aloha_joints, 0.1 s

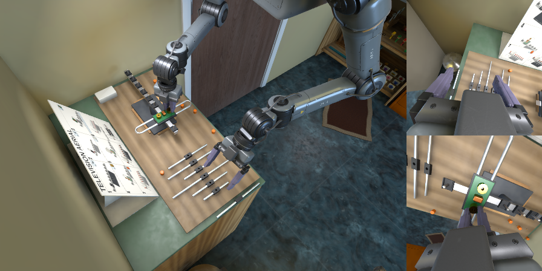R joints -5 3 -28 100 -4 -94 -4, 352 -71 141, 0 0 -100, 58 -81 0, 17. L joints -33 16 -6 124 11 -51 16, 371 297 207, 63 11 -76, 17 -98 0, 94. Torso joints 653. Base. Camera 624 539 967, -32 -43 -84, -84 54 4
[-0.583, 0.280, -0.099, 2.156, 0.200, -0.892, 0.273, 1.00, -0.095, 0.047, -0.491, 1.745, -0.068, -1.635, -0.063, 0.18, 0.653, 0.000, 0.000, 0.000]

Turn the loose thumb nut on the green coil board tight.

[-0.582, 0.279, -0.100, 2.156, 0.200, -0.893, 0.273, 1.00, -0.081, 0.064, -0.561, 1.742, 0.137, -1.636, 0.249, 0.00, 0.653, 0.000, 0.000, 0.000]
